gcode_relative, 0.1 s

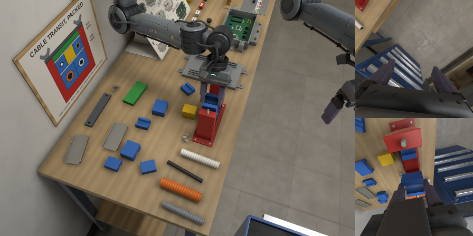R 386 -98 169, 26 -12 -96, 58 81 6, 50. L 610 197 276, 0 0 -100, 0 100 0, 94. Base. Camera 925 -366 894, -56 15 -81, 27 96 0

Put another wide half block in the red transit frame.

T1 G91 G1 X0.6 Y0.4 Z-7.0 A-0.5 B0.5 C0.0 S39.6
